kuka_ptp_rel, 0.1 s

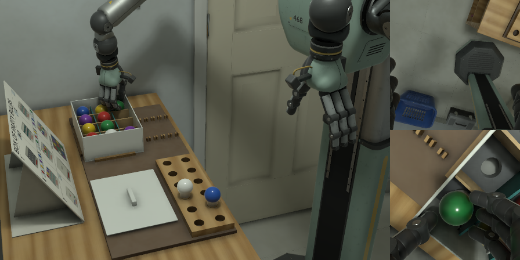R joints 86 68 -122 70 -64 5 64, 411 -622 99, -16 -10 -98, 84 51 -19, 44, tips 0 -29 145, 23 25 146, 0 32 147, -23 22 145. L joints 150 55 -129 130 -81 32 -115, 396 295 447, 0 0 -100, 0 -100 0, 126, tips 0 76 145, 23 -74 147, 0 -74 147, -23 -74 147. Torso joints 872. Base. Camera 1145 987 1014, -47 -72 -51, -84 55 0

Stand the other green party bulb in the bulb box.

R: PTP_REL {A1 0.61, A2 0.43, A3 0.15, A4 0.54, A5 -0.66, A6 -0.28, A7 -0.06}
R: GRIP(43.5)
R: SET_ring({ring_x 0.0, ring_y 1.2, ring_z 0.2})
